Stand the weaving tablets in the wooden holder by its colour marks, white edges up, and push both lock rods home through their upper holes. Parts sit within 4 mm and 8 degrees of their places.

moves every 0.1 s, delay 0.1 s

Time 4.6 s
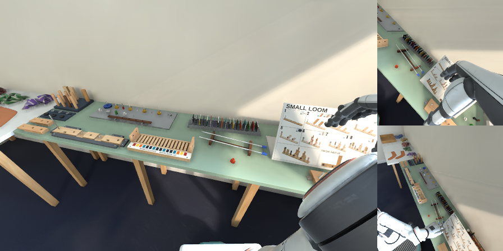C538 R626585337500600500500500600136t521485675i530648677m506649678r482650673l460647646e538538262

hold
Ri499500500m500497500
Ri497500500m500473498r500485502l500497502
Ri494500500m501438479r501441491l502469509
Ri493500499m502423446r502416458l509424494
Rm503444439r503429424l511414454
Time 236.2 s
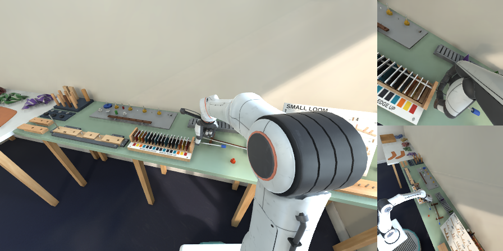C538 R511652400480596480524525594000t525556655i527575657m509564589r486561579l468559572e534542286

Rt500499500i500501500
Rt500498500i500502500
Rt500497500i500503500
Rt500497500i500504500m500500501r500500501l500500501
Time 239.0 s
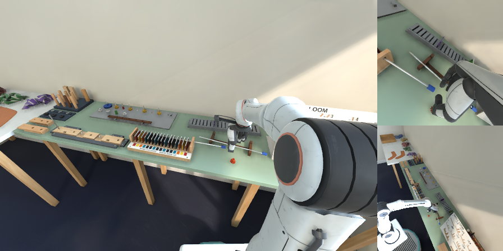C538 R555654392493597476524525594012t524543655i525591657m509562605r486557593l470555585e541541282

R502508510
hold
R500499500
hold
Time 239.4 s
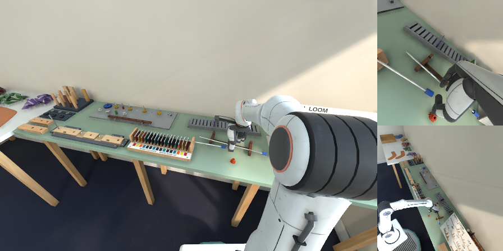C538 R555656394493597476524525594012t524543655i525591657m509562605r486557593l470555585e541542285

hold
R496499501
R490499502
R485499503
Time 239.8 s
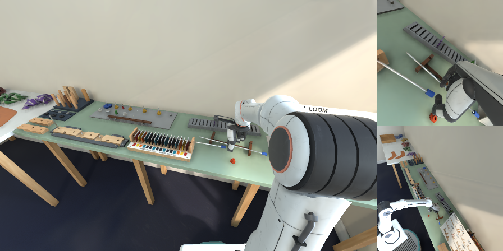C538 R553656395493597476525525594012t524543655i525591657m509562605r486557593l470555585e541542285

R482500504
R476499505
R470499506
R468499507
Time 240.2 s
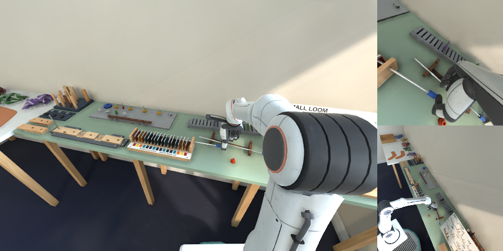C538 R543656398494597476525525594012t524543655i525591657m509562605r486557593l470555585e539542287

R468500507
R468499507
R467498507
R468499507
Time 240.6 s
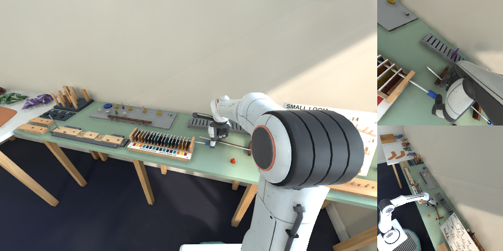C538 R529656401494597476525525594012t524543655i525591657m509562605r486557593l470555585e535543290

R470499507
R476499505
R483499503
R489499502
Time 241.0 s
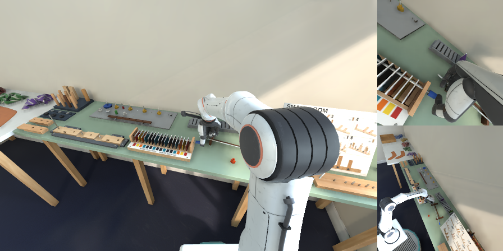C538 R518656404494597476525525594012t524543655i525591657m509562605r486557593l470555585e533544293

R493499501
R496499500
hold
hold
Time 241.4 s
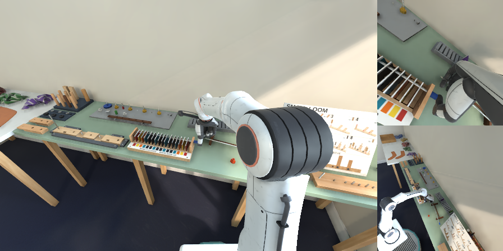C538 R516656404493597476524525594012t522543654i525591657m509562605r486557593l470555585e532544293

Rt503500500
Rt504500500
hold
hold
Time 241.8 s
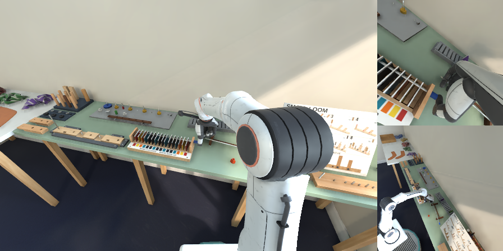C538 R516656404493597476524525594012t523543654i525591657m509562605r486557593l470555585e532544293

Rt504500500
hold
Rt505500501
hold
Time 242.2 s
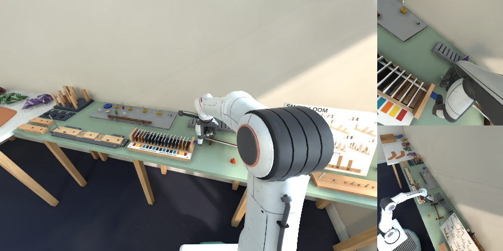C538 R516656404493597476524525594012t523543655i525591657m509562605r486557593l470555585e532544293

hold
R498499500t505500500
R501498499t502501500i500499500
R506495497t502504498i501496498m500500499r500500499l500500499
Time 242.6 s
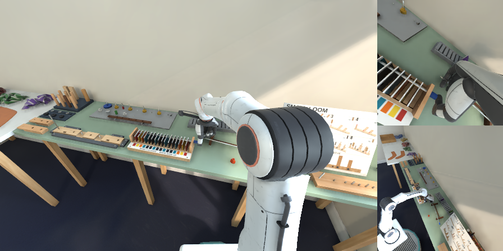C538 R516656404493597476524525594013t524542655i525591657m509562605r486557593l470555585e532544293

R508486497t501510496i501491496m500500496r500501496l500501497
R506473498t501514494i502486494m500500495r500500496l501500496
R503463499t501513495i502488495m500500495r500500496l501501496
R503457499t499494503i499504503m500500504r500500504l500499503
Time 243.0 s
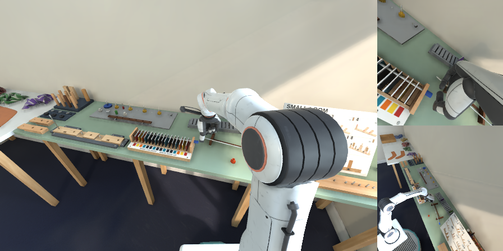C538 R518644404493597476524525594000t526557649i527577651m509561599r486557589l470556580e533543289

R511458498500501500500t499491505m500500503r500500503l500500503
R523463497500503501500i498508505m500500503
R534473496501504502500m500500502r499500502l500500501
R544485495501505502500
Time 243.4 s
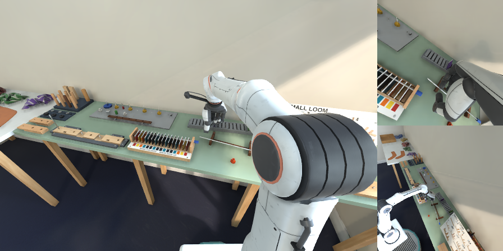C538 R527630403491597478528524593005t525547654i525586657m509561604r486557592l470556584e536541283

R550495494501506502500
R554499494502507502500
R554499494502507502500
R554499494502507501500
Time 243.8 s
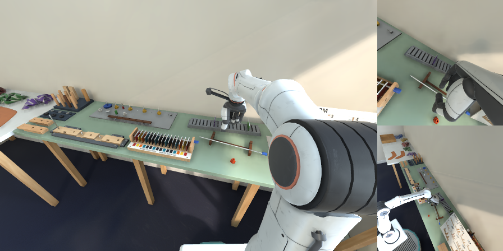C538 R549629401485597482536523591006t525547655i525587657m509561605r486557594l469555585e539540279

R548501495503506501500
R536504495502504500500
R524512496501503500500
R514525498
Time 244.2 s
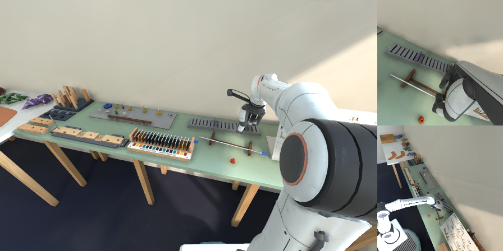C538 R566632399482597485542521588006t525547655i525587657m509561605r486557594l469555585e542540279

R506533499
R501534499
R500531500
R500527499
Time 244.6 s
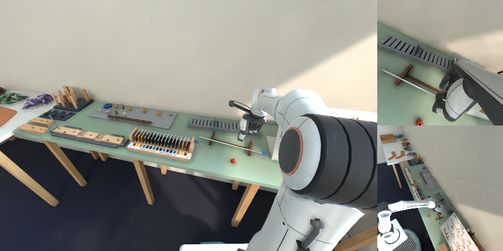C538 R568646399482597485542521588006t525547655i525587657m509561605r486557594l469555585e543541283

R499518499
R499506499
R500501499
hold
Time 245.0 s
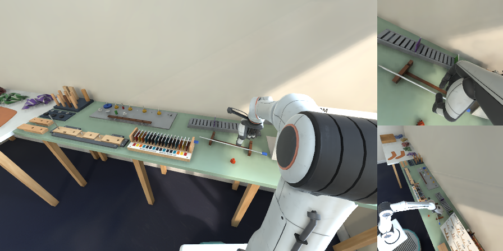C538 R567651399482597486542521588006t525547655i525587657m509561605r486557594l469555585e544542285

hold
R500507499500501500500
R500515499
R500518500
R500516500
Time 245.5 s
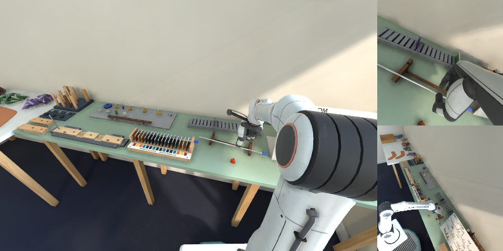C538 R567656399482597485543521588006t525547655i525587657m509561605r486557594l469555585e544542287

R500514499
R500511499
R500505499
hold
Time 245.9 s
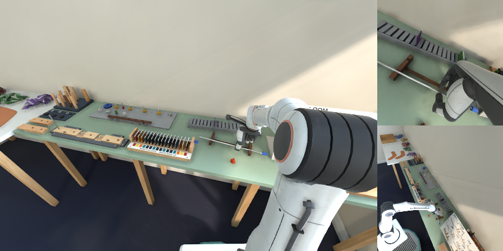C538 R567661399482597485543521588006t525547655i525587657m509561605r486557594l469555585e545543289

hold
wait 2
Rt500506500i501495500
hold
Ri501494500
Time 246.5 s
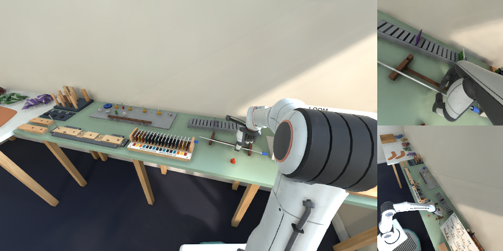C538 R567661399482597486543521588002t525550655i525584657m509561605r486557594l469555585e545543289

Rt500503500i501495500
Ri501495500
Rt500498500i500494500
Rt500499499i500499499
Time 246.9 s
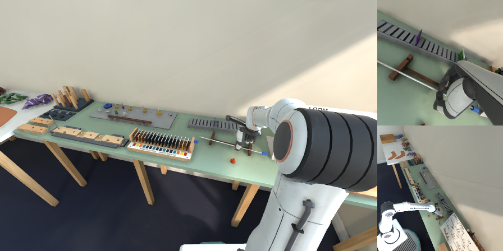C538 R567661399482597486543521588000t525553655i527577657m509561605r486557594l469555585e545543289

Rt500502499i500498498m500501499r500500499l501500499
Rt500505498i500497497m500500496r500500496l501501497
Rt500505498i500496498m500499495l501501496
Rt500503499i500497499m500500495r500500496
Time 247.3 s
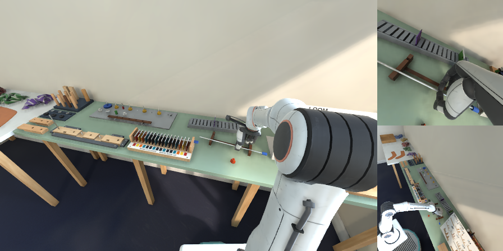C538 R567661399482597486543521588000t525554654i527575655m509562603r486557591l470556583e545543289

Ri500498500m500500496r500501496l500501497
Rm500501497
R500500499
Rr500501499
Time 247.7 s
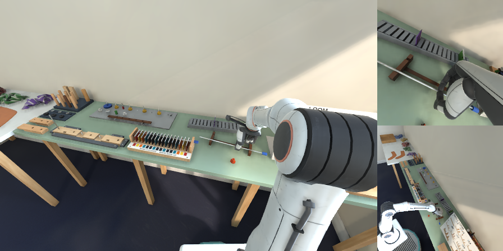C538 R567661399482597486543521588000t524555654i527575656m509562598r486558587l469557579e545543289

R500498499
R500493499
R500486499
R500479500t501504499i501497498m500500499r500500499l501500499
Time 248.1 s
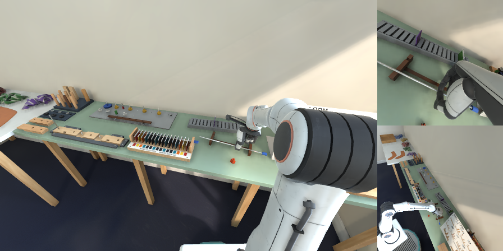C538 R567659399482597486543521588000t524555654i526575656m509562598r486558587l469557579e544543287

R500472499i501496498m500500498r500501498l501500498
R500464499t501505498i501495497m500500497r500501497
R500458499i501494497m500500497l500501498
R500456497t501506498m500501497r499501497l500501498
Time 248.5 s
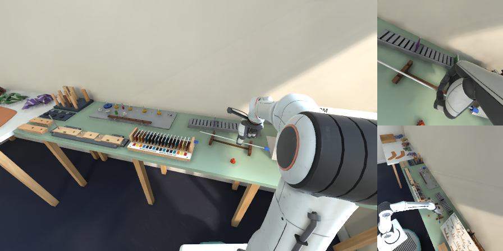C538 R567646399482597486543520588000t525555654i527575656m510562595r486559585l470557577e543541282

R499460493500498500500t501507497i501493496m500501497l500501498
R498466487499497501500m500501497r500501497l500501498
R497478479498496502500
R496490472498495503500t501508497i502492496m500500498r500502498l500500498
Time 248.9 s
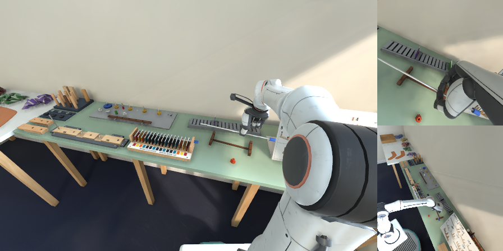C538 R567630395482597485540521589000t525555654i526575656m510564591r486560582l469559574e541539274

R495498468498494504500
R495500467498493504500
R495504472498494503500
R497511482499496502500
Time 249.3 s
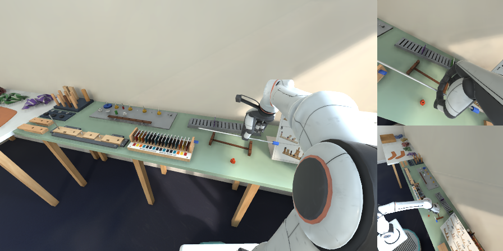C538 R564629382479596482531524592000t525556655i527575657m510563590r486561580l468559573e538538265

R499520491
R500528496
R500533498499500501500
R500533499
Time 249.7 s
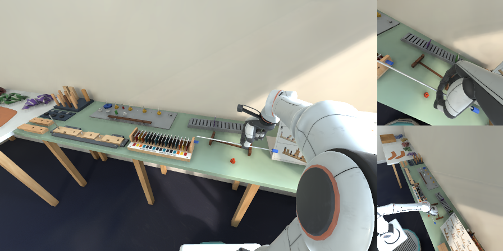C538 R564639378478596480528525592000t525556655i527575657m510563590r486561580l468559573e539539266

R501529500
R501524499
R500516499
hold
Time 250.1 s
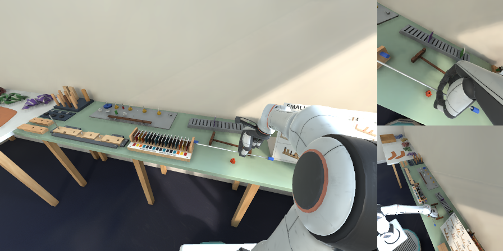C538 R564651378477595480528527592000t525556655i527575657m510563590r486561580l468559573e541539270

R500500500
hold
hold
R495500500500500498500
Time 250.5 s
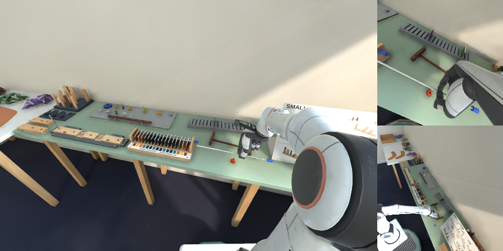C538 R564652378478595480528526592000t525556655i527575657m510563590r486561580l468559573e541539270

R491500501499499496500
hold
R498499500500500499500
hold
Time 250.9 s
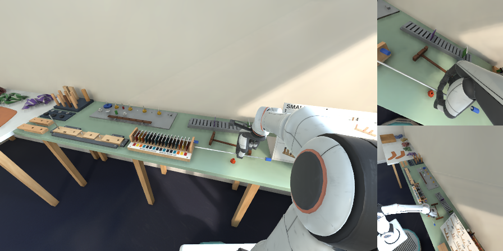C538 R562652378481596479529526592000t525556655i527575657m510563590r486561580l468559573e540539270

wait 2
R499500500
R495500500
R492499501
R491499502
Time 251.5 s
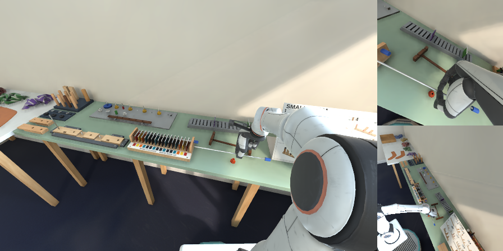C538 R560652379481596479529526592000t525556655i527575657m510563590r486561580l468559573e540539270

R491499502
R491499502
R492499501
R496500501
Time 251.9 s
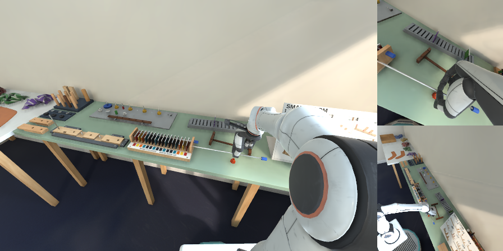C538 R556652380481596479529526592000t525556655i527575657m510563590r486561580l468559573e539539270

R499500500
hold
hold
R495499500
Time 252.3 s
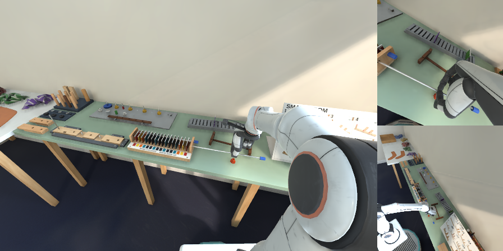C538 R555652380481596479529526592000t525556655i527575657m510563590r486561580l468559573e539539270

R490499502
R487499503
R485500503
R481500504
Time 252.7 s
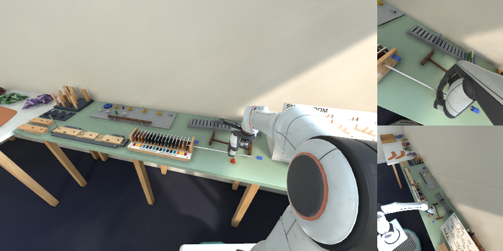C538 R550652381481596479529526592000t525556655i527575657m510563590r486561580l468559573e539539270

R478499505
R477499505
R476499505
R476499506
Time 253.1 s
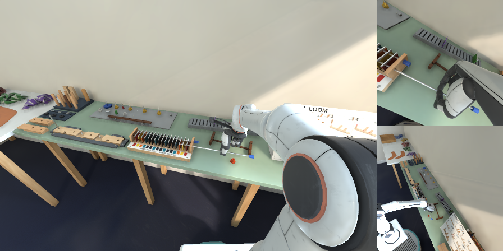C538 R540652384481596479529526592000t525556655i527575657m510563590r486561580l468559573e538539271

R476499506501500500500
R476499505
R475499505
R475499506
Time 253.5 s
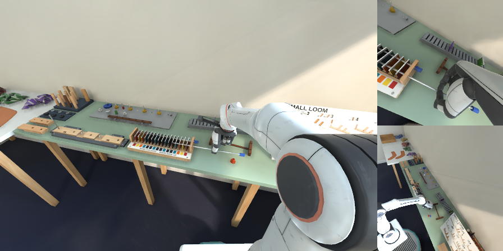C538 R529652387482596480529525592000t525556655i527575657m510563590r486561580l468559573e537539273

R475499506
R476499506
R477499505
R482500504
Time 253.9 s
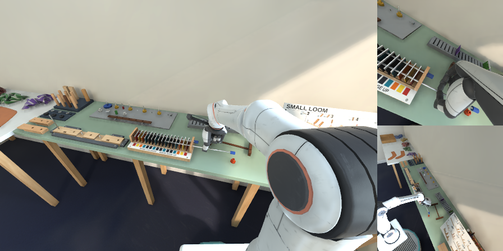C538 R518652389482596480529525592000t525556655i527575657m510563590r486561580l468559573e536540276

R486499503
R493498501
R498499500
hold
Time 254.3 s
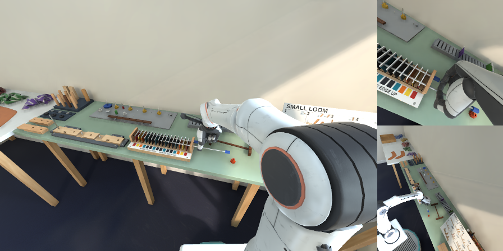C538 R514652390482596480529525592000t525556655i527575657m510563590r486561580l468559573e535540277

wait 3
R501499499
hold
hold
Rt501505497i501494496m500501499r500500499
Rt500502499i500498499m500500499
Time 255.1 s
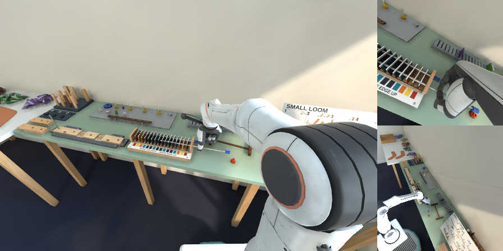C538 R514652390481596480529525592000t525556655i527575657m510563590r486561580l468559573e535540277

Rt500499500i500501500m500499500r500500501
Rt500499500i500502500m500499501r500500501
Rt500498500i500502500
Rt500497500i500503500
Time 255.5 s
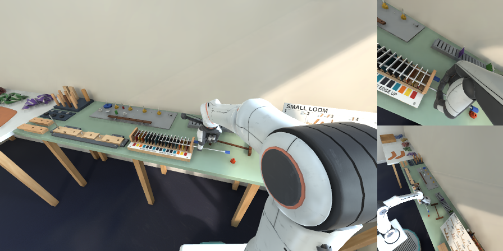C538 R514652390481596480529525592000t525555655i527577657m510563590r486561581l468559573e535540277

Rt500493500i499507500m500499505r500498503l501498503
Rt500489501i498512500m499499508r500498506l501496504
Rt500491500i498511500m499498510r500500506l501498507
Ri498507500m499500509r500500506l501499504
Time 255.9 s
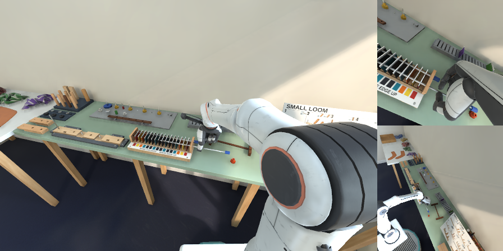C538 R514652390481596480529525592007t525546655i526586657m509562596r486559585l469556576e535540277

Rm500500507r499500504l501500503
Rm500500503l501500502
Rm500501502r500500503l500500502
Rl500500503
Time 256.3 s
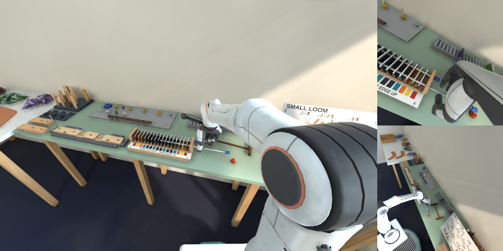C538 R514652390481596480529525592012t525543655i525591657m509561604r485559590l470555581e535540277

Rr500499502
Rm500500501r500499501l501500503
R502499499r500499501
R509499497r500499501
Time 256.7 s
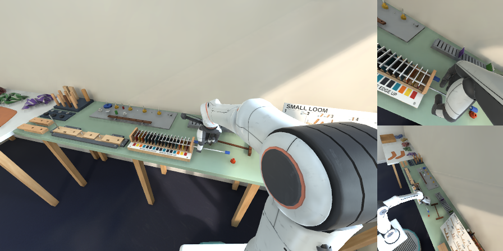C538 R514652390481596480529525592012t525543655i525591657m509562605r486559592l470555584e535540277

R519499495r500499501
R528499493500499499500r500499501
R535499491499499497500
R541500489499498496500
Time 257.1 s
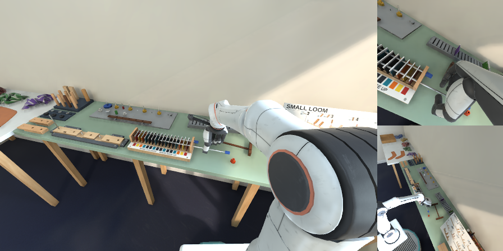C538 R526652387483596479528525593012t525543655i525591657m509562605r486557594l470555585e537539274

R545499488499497495500
R546499488499496494500
R545500488498496494500
R541499490
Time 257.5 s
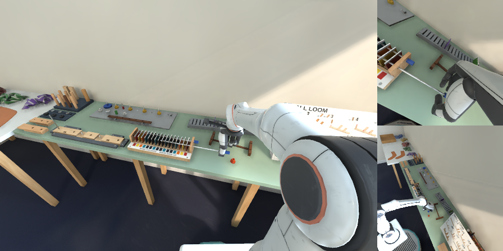C538 R546652382491597477525524594012t525543655i525591657m509562605r486557594l470555585e538539271

R535499492
R526502497
R517506502
R509509508
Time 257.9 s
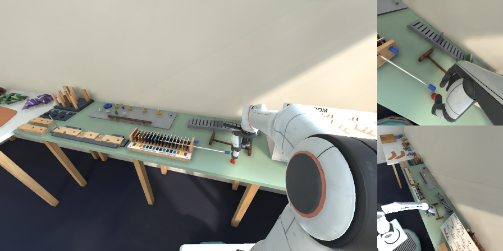C538 R558653381492597476525525594012t525543655i525591657m509562605r486557594l470555585e539539272

R504509512
R501506508500500499500
hold
hold
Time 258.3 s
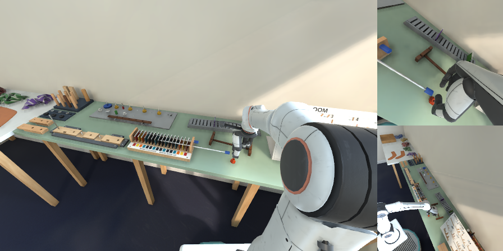C538 R559656384493597476525525594012t525543655i525591657m509562605r486557594l470555585e540540276

hold
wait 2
R499499500
hold
hold
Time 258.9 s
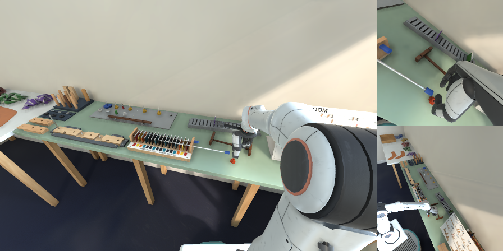C538 R559656384493597476525525594012t525543655i525591657m509562605r486557594l470555585e540540276

hold
R496499500
R491499502
R486500503
R483500504
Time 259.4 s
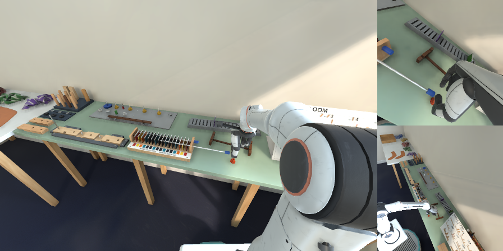C538 R556656385493597476525525594012t525543655i525591657m509562605r486557594l470555585e540540276

R477499505
R471499506
R468499507
R468499507
